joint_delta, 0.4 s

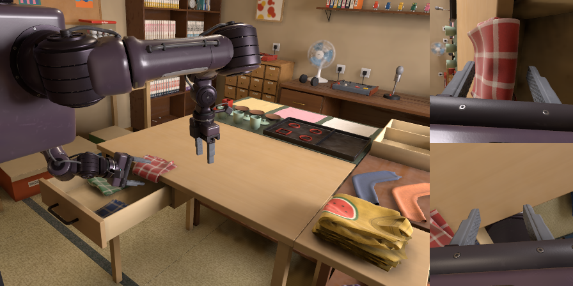R joints 99 30 -113 89 -71 3 -11, 534 -150 892, 8 -3 -100, -34 -94 0, 59. L joints 41 36 -116 99 64 -39 -35, 463 70 773, 90 -23 -38, -39 0 -92, 72. Torso joints 728. Base. Camera -202 -709 1332, 75 53 -39, 60 -80 6

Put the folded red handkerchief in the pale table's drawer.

L513492512478472499524500 B500500500
